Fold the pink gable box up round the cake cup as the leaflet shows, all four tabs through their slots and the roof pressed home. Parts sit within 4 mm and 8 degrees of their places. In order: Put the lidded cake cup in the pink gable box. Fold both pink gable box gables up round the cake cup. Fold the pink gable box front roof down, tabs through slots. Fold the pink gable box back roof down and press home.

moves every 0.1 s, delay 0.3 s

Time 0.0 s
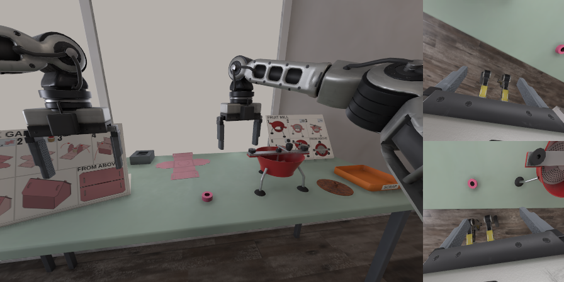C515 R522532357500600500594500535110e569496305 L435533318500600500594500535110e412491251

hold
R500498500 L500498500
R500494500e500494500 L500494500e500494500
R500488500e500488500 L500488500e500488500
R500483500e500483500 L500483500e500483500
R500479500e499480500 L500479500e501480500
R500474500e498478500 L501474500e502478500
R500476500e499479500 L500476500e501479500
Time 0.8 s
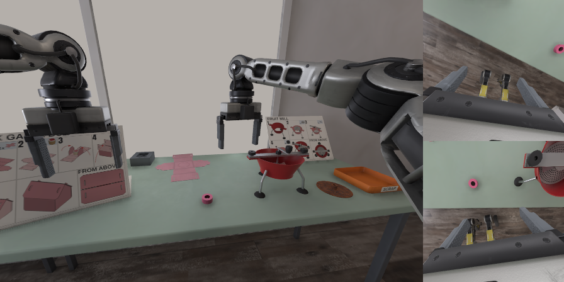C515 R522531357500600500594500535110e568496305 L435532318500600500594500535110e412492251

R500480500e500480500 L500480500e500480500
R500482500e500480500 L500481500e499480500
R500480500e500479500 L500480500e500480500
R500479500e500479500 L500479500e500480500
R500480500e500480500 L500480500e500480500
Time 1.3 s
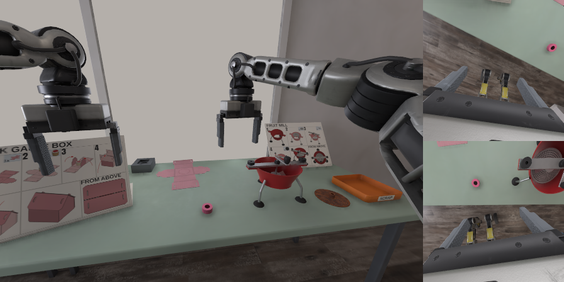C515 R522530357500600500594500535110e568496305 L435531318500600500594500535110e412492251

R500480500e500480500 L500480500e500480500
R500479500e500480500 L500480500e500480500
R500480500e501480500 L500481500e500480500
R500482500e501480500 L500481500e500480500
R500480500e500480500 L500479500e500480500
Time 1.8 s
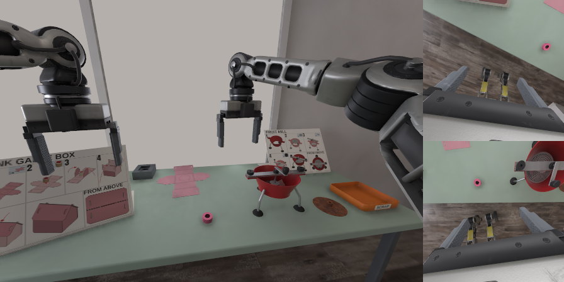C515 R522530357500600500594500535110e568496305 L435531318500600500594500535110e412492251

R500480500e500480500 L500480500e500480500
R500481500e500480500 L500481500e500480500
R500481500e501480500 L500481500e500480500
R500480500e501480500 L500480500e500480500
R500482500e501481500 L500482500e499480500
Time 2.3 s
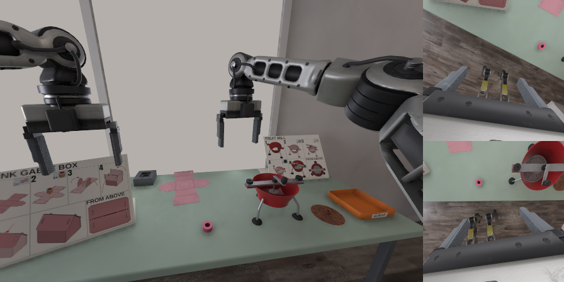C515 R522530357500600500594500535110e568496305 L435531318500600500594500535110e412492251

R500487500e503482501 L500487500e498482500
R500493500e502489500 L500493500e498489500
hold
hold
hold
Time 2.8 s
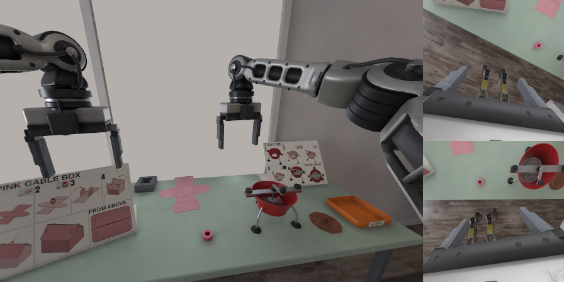C515 R522532357500600500594500535110e568496305 L435533318500600500594500535110e412492251

hold
R500499500
B500500501
B502500506
B504500514
B506500523
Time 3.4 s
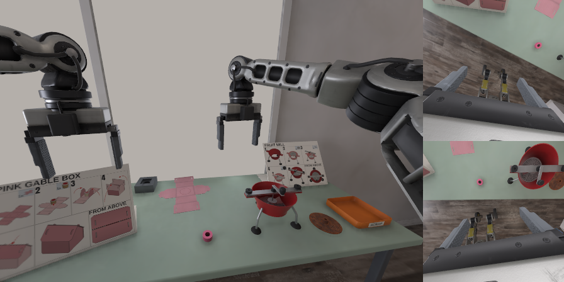C515 R522532357500600500594500535110e569495305 L435533318500600500594500535110e412491251

L498500500 B508500531
R499500500 B511500538
B513501545
B514501552
B516501558
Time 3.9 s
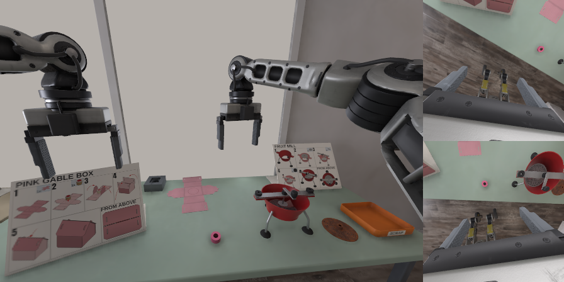C515 R522531357500600500594500535110e568495305 L435533318500600500594500535110e412491251

R499499500 B517501563
B518501568
L499500500 B520501572
L499500499 B521501576
B522502579
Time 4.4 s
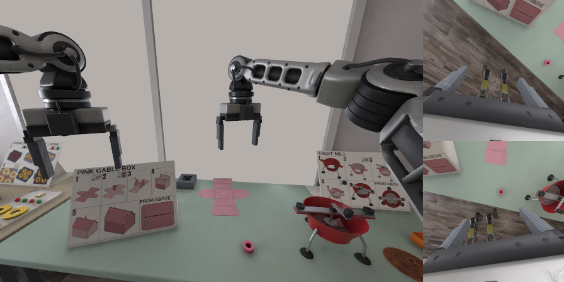C515 R522531358500600500594500535110e568495305 L435533318500600500594500535110e411491251

R499500500 B522502581
B522502582
B522502583
B523502583
B522501581
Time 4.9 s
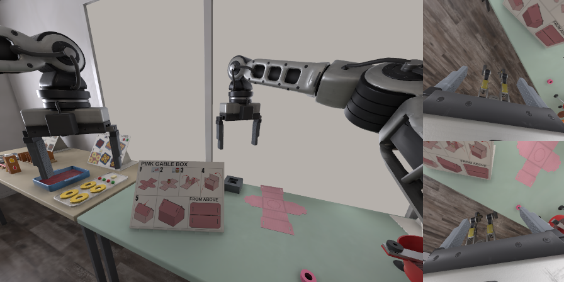C515 R522531358500600500594500535110e568495305 L435533318500600500594500535110e411491251

B522501579
B521501577
B520502573
B519502569
B517501564
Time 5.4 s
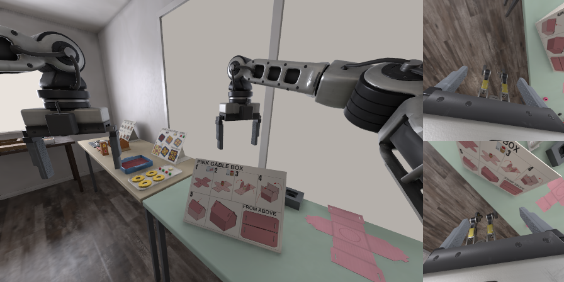C515 R522532358500600500594500535110e568495305 L435533318500600500594500535110e411491251

R501500499 B516501559
B514501553
B513500546
B511500539
R502500500 L502500500 B509500532
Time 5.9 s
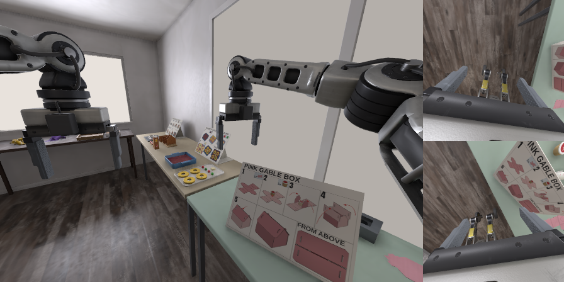C515 R522532357500600500594500535110e568495305 L435533318500600500594500535110e411491251

B506500524
B504500516
L501499500 B502500508
R501500500 B503500499
B510500489
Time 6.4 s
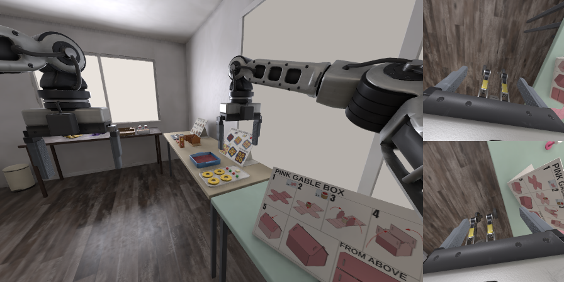C515 R522532357500600500594500535110e569495305 L435533318500600500594500535110e412491251

B521500479
R500501502 L500502503 B531499469
B540499460
L501500502 B548498451
R501500501 L501500501 B555497444
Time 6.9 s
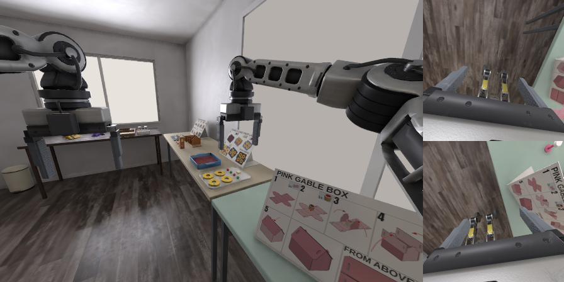C515 R522531357500600500594500535110e568496306 L435533318500600500594500535110e411491252

B561496438
B564496434
R501501500 L501500501 B567496431
B567496430
B567496431
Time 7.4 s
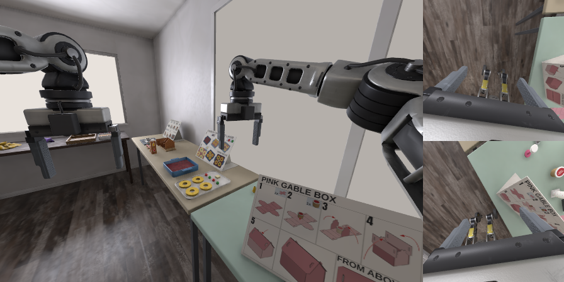C515 R523531357500600500594500535110e569495305 L435533318500600500594500535110e412491252

B564496434
B561496438
B555497443
B549497449
B541498457
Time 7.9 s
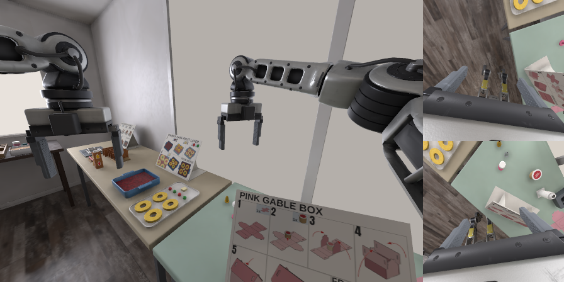C515 R523532357500600500594500535110e569495305 L436533318500600500594500535110e412491251

R500499499 B532499467
B522500477
R499499498 L499499497 B512500487
R499499499
hold
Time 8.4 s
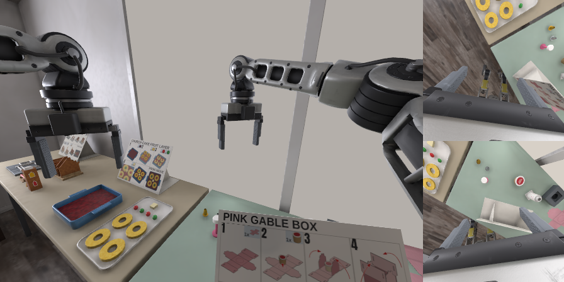C515 R523532357500600500594500535110e569495305 L435533318500600500594500535110e412491251

hold
hold
hold
R505510502501502500500
R510521504501505500497
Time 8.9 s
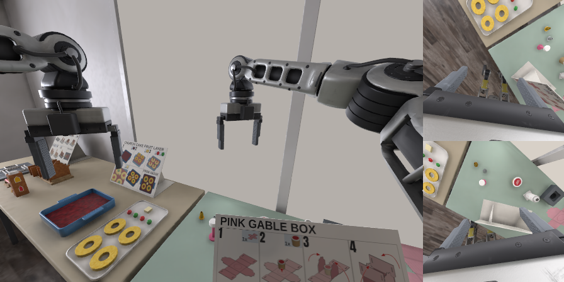C515 R522531357500600500594500535110e569496306 L435533318500600500594500535110e412491251

R516534508502508500500
R521544511503510500500
R524552511503511500500
R525554512503512501488
R526554512504512501500
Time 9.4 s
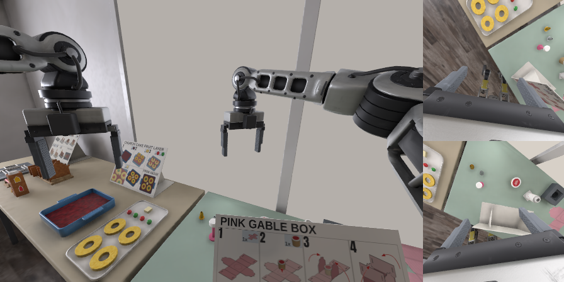C515 R526540359500600502596499529107e574499306 L435533318500600500594500535110e412491251

R526554512504512500500e522530502
R526554512504512500500e519532503
R526554513504512500500
R526554513504512500500
R525554512503512500500e509526501
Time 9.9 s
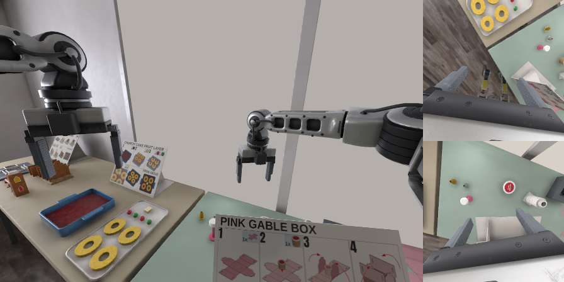C515 R540569366501600508600499507095e587512307 L435533318500600500594500535110e412491251

R524550511503511501500e508526501
R522545510504510501500
R516534508503508500500
R511522505502505500500
R505511502501502500500
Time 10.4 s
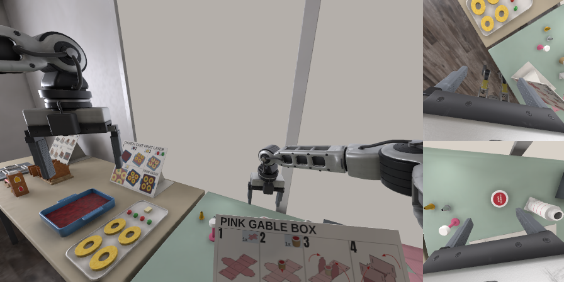C515 R554598373503599514599499484095e593527308 L435533318500600500594500535110e412491251

hold
hold
hold
hold
R500509502
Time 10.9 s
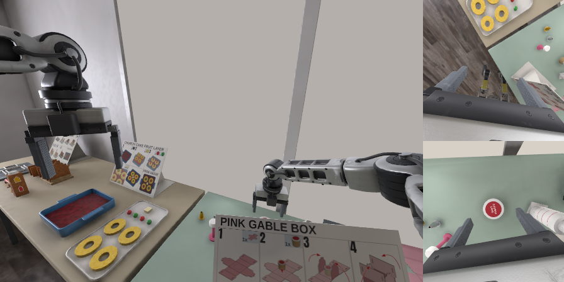C515 R559609375504599517597500476095e593531308 L435533318500600500594500535110e412491251

R500518503
R500523502
R500524503500500500494
R500523503
R500520502500500500496
R500517502
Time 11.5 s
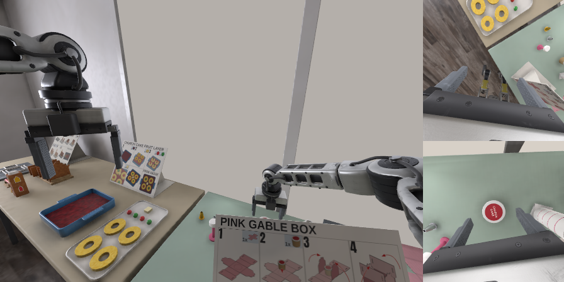C515 R559616376504599517597500476095e592534310 L435533318500600500594500535110e412491251

R501514502
R501508502
R500503500
hold
R500500500501500500471
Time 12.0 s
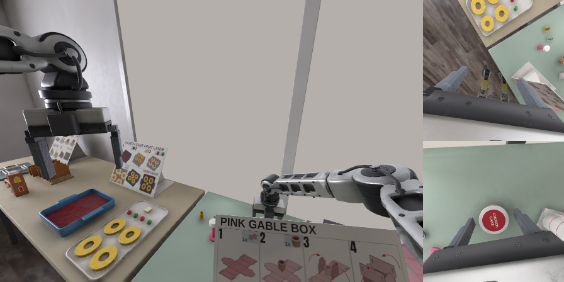C515 R559626377504599516597500476085e588539312 L435533318500600500594500535110e412491251

hold
R500500500500500500500
hold
hold
R500499500500500500496
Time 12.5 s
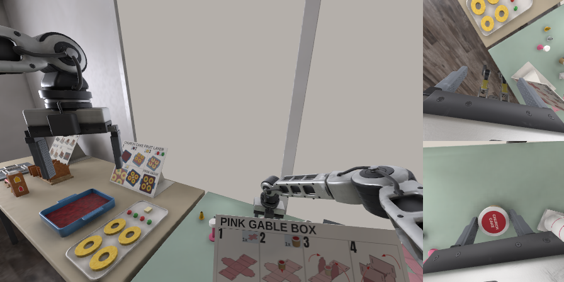C515 R559627377504598517597500476059e588540312 L435533318500600500594500535110e412491251

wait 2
R500500500
R500498500
R500490500
R499479500
R497468499500499500500e506483496
R494460498500497500500
R486455496500494500500
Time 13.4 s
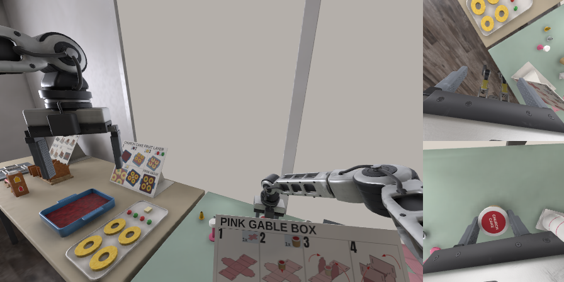C515 R559624377504598517597500476059e589539312 L435533318500600500594500535110e412491251

R478451495499491500500
R474449494499490499500
R472449493500489500500
R472449493500489500500e493478499
R472448493500488500500e490477500
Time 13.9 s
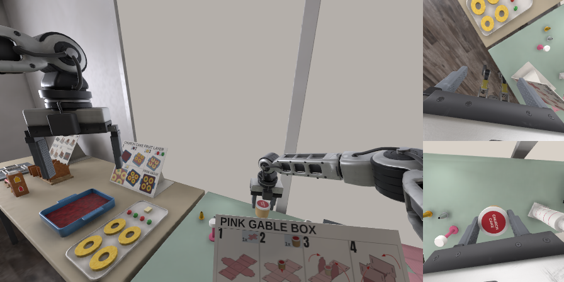C515 R552601376502598517599500487059e592529309 L435533318500600500594500535110e412491251

R472448493500488500500
R472449493499489500500
R473449493499489500500
R473449493500489500500
R475453494500490500500
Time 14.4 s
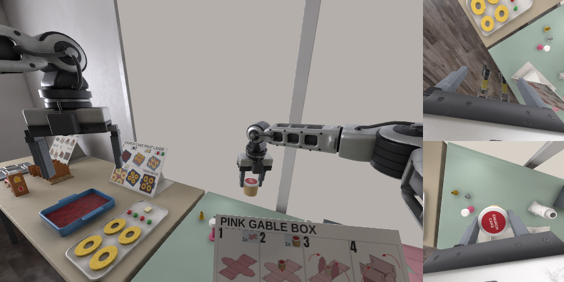C515 R537572371498598518600500508059e588518309 L435533318500600500594500535110e412491251

R477459495500491500500e480481500
R483469496500493500500
R489479497500495500500
R495490499
R498497500
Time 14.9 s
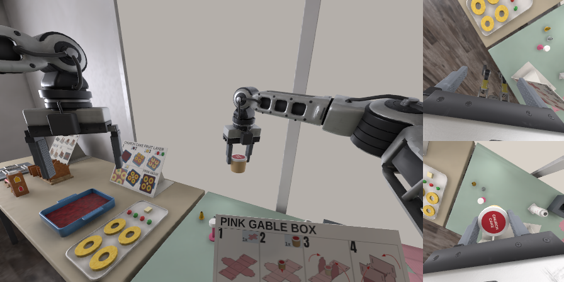C515 R523547368495599516596500527059e578508310 L435533318500600500594500535110e412491251

hold
hold
B497500503
B490500510
B480500521
R500498498 B470499532
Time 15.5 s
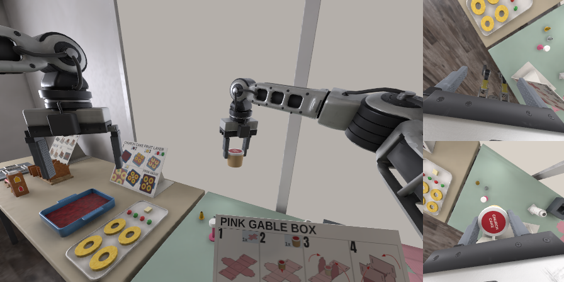C515 R521544367495599516595500530059e574505310 L435533318500600500594500535110e412491251

R499498498 L499499497 B461498542
R499499499501499500500 B452498550
B445497558
R500498498 B440497564
B436496569
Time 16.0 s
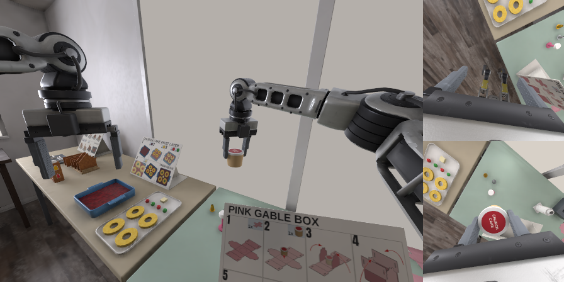C515 R521544368495599516595500530059e575505310 L435533318500600500594500535110e411491255

B434495572
R500500500 L500499499 B433495573
R500500500 B433496571
L500500500 B435496569
B440496565
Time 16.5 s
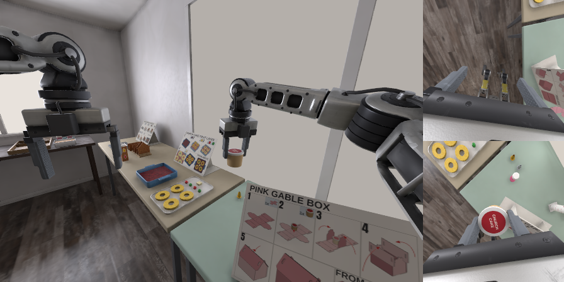C515 R521543368495598517595500531059e576505311 L435533318500600500594500535110e411491257

B445497559
B452498552
R501500501 L501500501 B460498544
B469498534
B478499523
